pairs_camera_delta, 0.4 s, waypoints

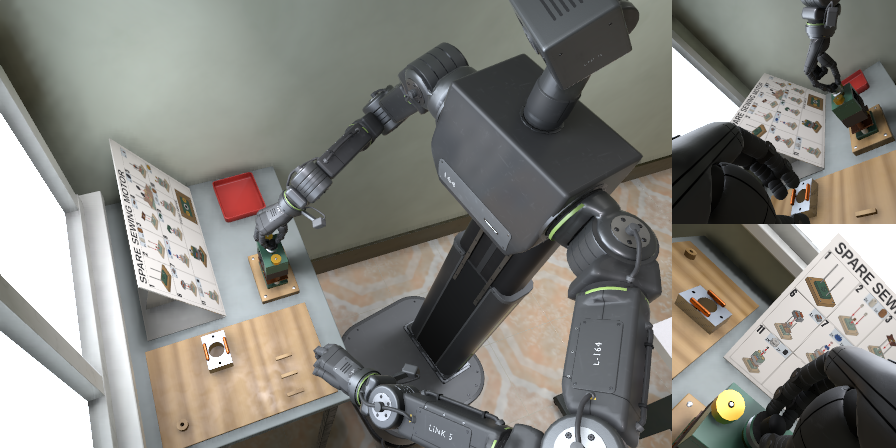R -152 42 1217, -8 55 83, -93 26 -25, 11, tips 12 27 104, 20 51 105, 5 49 105, -8 34 55, -18 33 50. L -10 270 981, -28 35 90, 67 74 -8, 19, tips 12 -24 104, 20 -55 105, 5 -55 105, -8 -34 56, -18 -33 50. Base. Camera 1220, 8 -55 -83

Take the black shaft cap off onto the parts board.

R: position x=+1 y=-5 z=-8 grip=-11 thumb thumb_x=+1 thumb_y=+12 thumb_z=-4 index index_x=-1 index_y=-6 index_z=-2 middle middle_x=+0 middle_y=-6 middle_z=-2 ring ring_x=+0 ring_y=+0 ring_z=-3 little little_x=+1 little_y=+1 little_z=-3 | L: position x=+0 y=+0 z=+0 grip=+1 thumb thumb_x=+0 thumb_y=+0 thumb_z=+0 index index_x=+0 index_y=+0 index_z=+0 middle middle_x=+0 middle_y=+0 middle_z=+0 little little_x=+0 little_y=+0 little_z=+0 | base forward=+0 left=+0 turn_left=+0.0
